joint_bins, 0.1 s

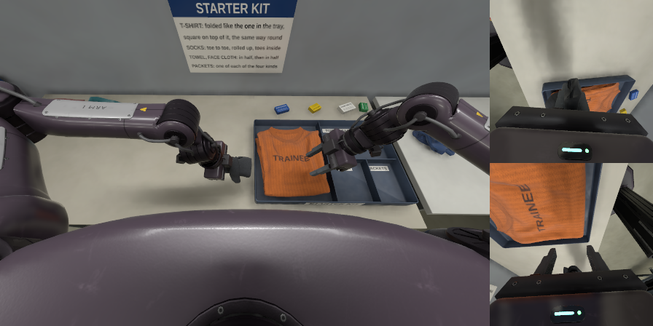R joints 32 79 -35 126 -76 11 42, 360 -225 230, 0 45 -89, -100 -1 0, 60. L joints 87 42 -101 130 -67 -21 79, 363 63 189, 20 -22 -95, 97 -7 22, 12. Torso joints 842. Base. Head 0 63. Camera 118 -2 713, 45 0 -89, 0 -100 0

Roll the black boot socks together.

128 128 128 128 128 128 128 138 128 128 128 128 128 128 128 22 128 126 106 128 128 128
